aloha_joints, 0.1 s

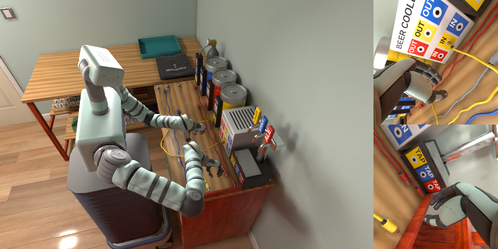R joints 66 50 -80 116 63 -113 120, 473 -185 113, 6 -32 -95, 99 -7 9, 21, tips 13 23 104, 20 56 105, 5 56 106. L joints 32 8 -35 106 32 -136 87, 468 102 113, 0 32 -95, -99 -13 -5, 20, tips 13 -23 104, 20 -56 105, 6 -56 105. Torso joints 296. Base. Camera 202 -747 1114, 16 67 -72, 97 -23 -1
[0.563, 0.133, -0.610, 1.843, 0.560, -2.380, 1.523, 0.25, 0.013, -0.023, 0.104, 0.020, -0.056, 0.105, 0.006, -0.056, 0.105, 1.144, 0.881, -1.388, 2.029, 1.092, -1.967, 2.098, 0.25, 0.013, 0.023, 0.104, 0.020, 0.056, 0.105, 0.005, 0.056, 0.106, 0.296, 0.000, 0.000, 0.000]

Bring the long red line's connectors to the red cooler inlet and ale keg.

[0.580, 0.224, -0.697, 1.862, 0.486, -2.241, 1.537, 0.25, 0.013, -0.022, 0.104, 0.020, -0.056, 0.105, 0.006, -0.056, 0.105, 1.114, 0.875, -1.425, 1.999, 0.820, -1.880, 2.089, 0.26, 0.013, 0.022, 0.105, 0.020, 0.056, 0.106, 0.006, 0.056, 0.106, 0.296, 0.000, 0.000, 0.000]
